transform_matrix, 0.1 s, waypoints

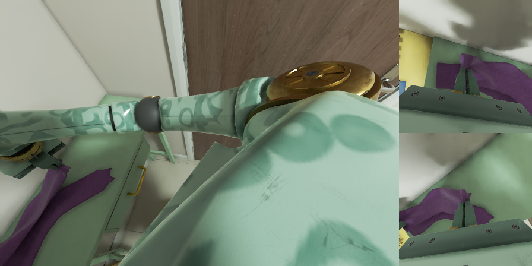R 559 81 931, 25 13 -96, 14 -99 -10, 3. L 488 333 890, 24 13 -96, 51 -86 1, 5. Base. Camera 113 -56 1345, 32 -44 -84, -81 -59 0
right matrix: 0.957 0.137 0.254 0.559 0.107 -0.986 0.131 0.081 0.268 -0.099 -0.958 0.931; gripper: 0.003
left matrix: 0.825 0.512 0.241 0.488 0.494 -0.859 0.135 0.333 0.276 0.008 -0.961 0.890; gripper: 0.005
base: 0.000 0.000 0.000

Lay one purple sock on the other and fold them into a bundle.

right matrix: 0.977 -0.071 0.199 0.527 -0.093 -0.990 0.108 0.064 0.189 -0.124 -0.974 0.913; gripper: 0.001
left matrix: 0.806 0.556 0.203 0.476 0.546 -0.831 0.110 0.327 0.230 0.023 -0.973 0.883; gripper: 0.006
